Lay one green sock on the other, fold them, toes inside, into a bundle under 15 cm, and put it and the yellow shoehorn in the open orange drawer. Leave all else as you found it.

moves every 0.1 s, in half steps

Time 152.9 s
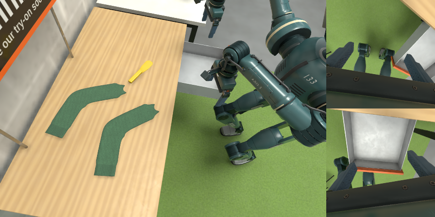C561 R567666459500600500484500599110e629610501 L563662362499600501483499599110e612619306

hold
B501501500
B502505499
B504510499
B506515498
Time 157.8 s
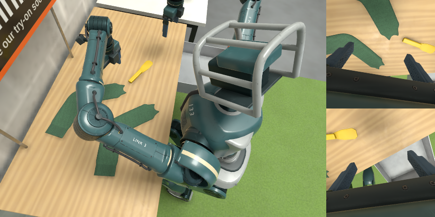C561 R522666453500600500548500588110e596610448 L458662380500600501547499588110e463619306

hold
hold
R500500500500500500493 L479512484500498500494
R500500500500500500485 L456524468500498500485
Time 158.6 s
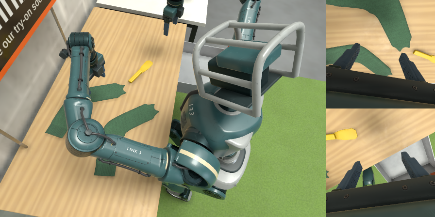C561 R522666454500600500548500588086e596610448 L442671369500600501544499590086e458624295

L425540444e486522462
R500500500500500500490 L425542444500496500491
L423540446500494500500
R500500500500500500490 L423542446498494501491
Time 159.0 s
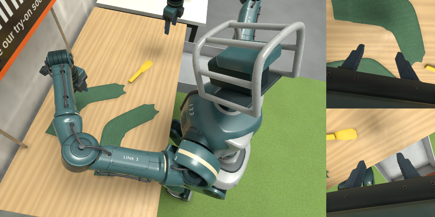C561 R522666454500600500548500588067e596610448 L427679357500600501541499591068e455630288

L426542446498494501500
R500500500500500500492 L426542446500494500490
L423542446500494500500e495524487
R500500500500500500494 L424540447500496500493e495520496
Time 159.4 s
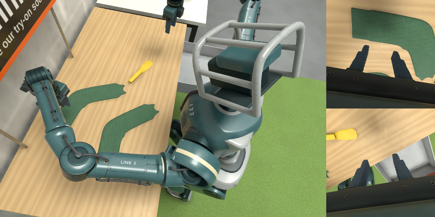C561 R522666454500600500548500588051e596610448 L411688346501600500537499593050e453636284

L436534454498496501500
L450528462
L472516480
L489506493
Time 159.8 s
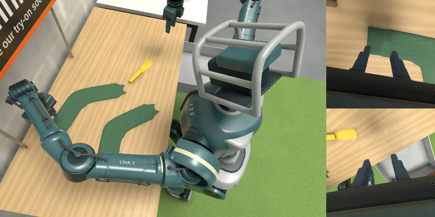C561 R522666454500600500548500588045e596610448 L400694338500600500535500594044e452640285

hold
hold
hold
R501498502498502501500
R504496502498504504500
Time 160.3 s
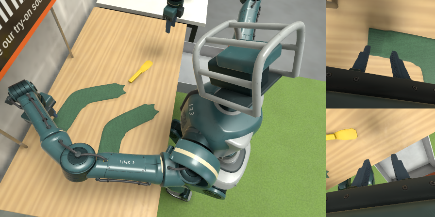C561 R522665454500600500548500588045e596610448 L400694338500600500535500594044e452640285

R508494505497508507500
R510494508494512510500
R512492509491516512500
R514492508489518513500
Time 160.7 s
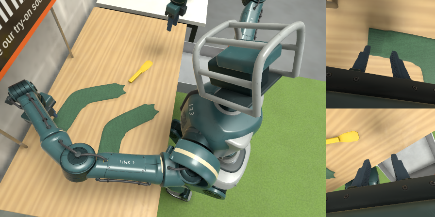C561 R524664455493600496555508583045e602614449 L400694338500600500535500594044e452640285

R513490506489520516500e541530503
R513490506485520518500e544538504
R512490505481522523500e546550507
R508492502478522522500
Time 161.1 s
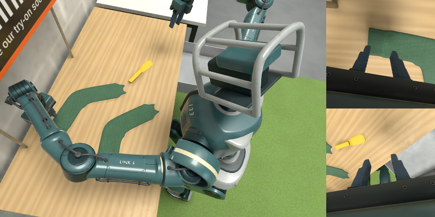C561 R526662456478597487564524573045e611622451 L400694338500600500535500594044e452640285

R502492496475520524500
R497492490473520525500e530578512
R491492485469518526500e519580512
R481488476467514527500e508586514
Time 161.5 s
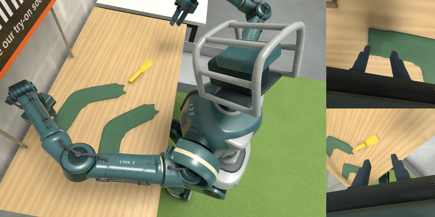C561 R526660454458587473567549556045e617638453 L400694338500600500535500594044e452640285

R474486469464508526500e494592517
R466486458460504524500e478594518 Le500502500
R457504447454502513500e457594518
R451538434450500497500e446590516
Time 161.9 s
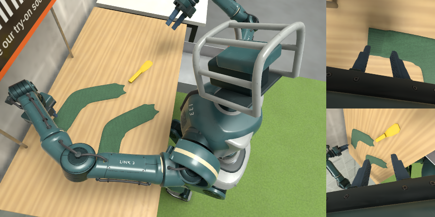C561 R519659446445569453560572535045e613657457 L400694338500600500535500594044e452640285

R455576429449498477500e446574511 L500500500
R461594430453496465500e444560508
R458594434461494462500e436556506
R447586438471496464500e420556503
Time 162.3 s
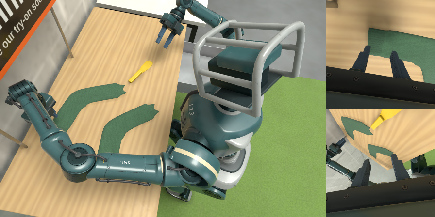C561 R509676431460559430574566513045e601672459 L400694338500600500535500594044e452640285

R432574440481496465500e401550501
R419562439492494467500e384538497
R416552433502492468500e374522491
R418544428512492470500e371504486
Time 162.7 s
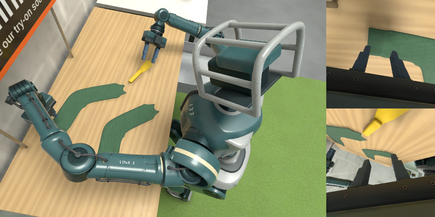C561 R494690418478562424588547513045e577680458 L400694338500600500535500594044e452640285

R424538427521492469500e374488480
R429530428529492474500e380472474
R433520430533494478500e386460468
R440512438536496483500e398452465
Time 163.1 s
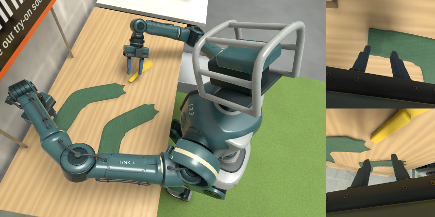C561 R479696403497577437594524525045e551675453 L400694338500600500535500594044e452640285

R446508448541498487500e408444462
R451504457543500491500e417438459
R456500466543504493500e431440458
R461496474540504497500e439442457
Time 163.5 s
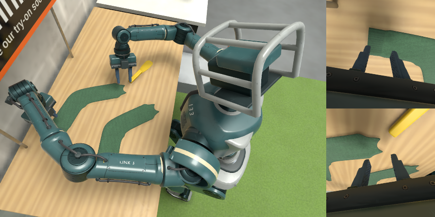C561 R468697393504593463595508530045e533663444 L400694338500600500535500594044e452640285

R466492483538504501500e450444460
R470492488536504502500e461452462
R474490492530506503500e468460466
R479490496525506504500e475462470
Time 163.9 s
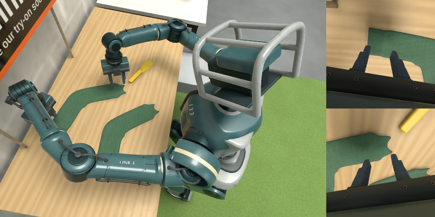C561 R462696391503599487596501527045e524653436 L400694338500600500535500594044e452640285

R483490499521504504500
R486494499516502504500
R492494498509502504500
R497498499
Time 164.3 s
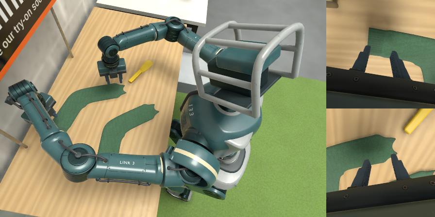C561 R459694390500600499597500525045e521648432 L400694338500600500535500594044e452640285

R500500500502500499500
hold
hold
hold
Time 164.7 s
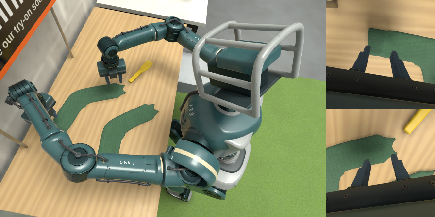C561 R459694390500600500597500525045e521648431 L400694338500600500535500594044e452640285

R501514502 L502514499
R500534500 L501534497
R502554499 L501552495500498500500
R502564496498500501500 L503562493
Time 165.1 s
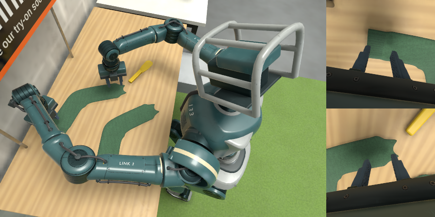C561 R459700390500600500597500525045e521651432 L400700338500600500535500594044e452643284

R503562498 L503560493
R502552499 L502550496
R500528500 L501534497
L501520497
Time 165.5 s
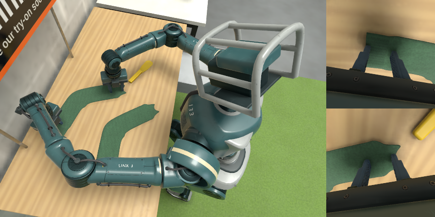C561 R459710390500600500597500525045e522657432 L401709337499600500534500594044e452648282

R500504500 L501516497
R499506498 L502512499
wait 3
R496506498 L501510502
R492506498500500500490 L503508505501500497490
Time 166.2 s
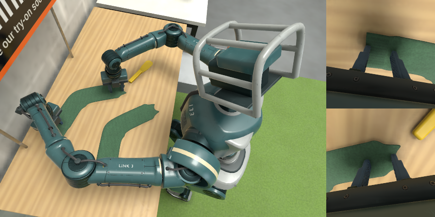C561 R459710390500600500597500525045e522657432 L401709337499600500534500594044e452648282

R489506497 L505508509
R486506497500500500490 L505508513500500500490
R486506497500500500490 L505508513500500500490
R487506498500500500490 L505508513499500498490
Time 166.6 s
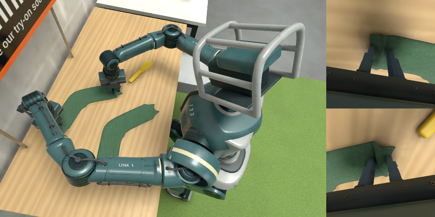C561 R457710389499600500597501525025e520657430 L402709339499600500534500594025e452648283

R489506497500500500490 L503508510499500498490
R489506497500500500490 L503508510500500500490
R490506499499500498493 L504508507500500500492
R493506500499500498495 L504508507501500497493
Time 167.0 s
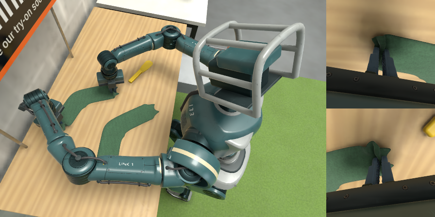C561 R455710389500600500597501525006e519657429 L402709341499600500534500594006e452648284

hold
hold
hold
R497474499 L501476502500502500500
